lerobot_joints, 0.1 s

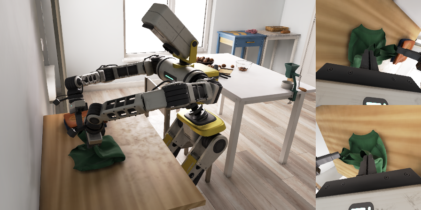R joints 75 28 -70 76 -87 77 39, 537 -55 111, 3 48 -88, 10 -87 -48, 2. L joints 108 31 -124 79 -44 51 24, 535 96 111, 5 -48 -88, -7 -88 48, 2. Torso joints 293. Base. Camera 743 1041 710, -44 -80 -41, -88 47 3
{"right_j1.pos": 75.4, "right_j2.pos": 27.7, "right_j3.pos": -70.3, "right_j4.pos": 76.3, "right_j5.pos": -87.0, "right_j6.pos": 77.0, "right_j7.pos": 39.1, "right_grip.pos": 2, "left_j1.pos": 107.8, "left_j2.pos": 30.6, "left_j3.pos": -124.0, "left_j4.pos": 79.5, "left_j5.pos": -43.7, "left_j6.pos": 50.7, "left_j7.pos": 24.4, "left_grip.pos": 2, "t1.pos": 292.8, "forward.pos": 0.0, "left.pos": 0.0, "turn_left.pos": 0.0}

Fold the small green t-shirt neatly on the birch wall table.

{"right_j1.pos": 75.4, "right_j2.pos": 30.5, "right_j3.pos": -68.5, "right_j4.pos": 80.7, "right_j5.pos": -84.8, "right_j6.pos": 77.8, "right_j7.pos": 34.7, "right_grip.pos": 2, "left_j1.pos": 109.4, "left_j2.pos": 34.3, "left_j3.pos": -121.9, "left_j4.pos": 83.5, "left_j5.pos": -44.4, "left_j6.pos": 51.6, "left_j7.pos": 19.4, "left_grip.pos": 2, "t1.pos": 292.8, "forward.pos": -0.2, "left.pos": 0.0, "turn_left.pos": 0.0}
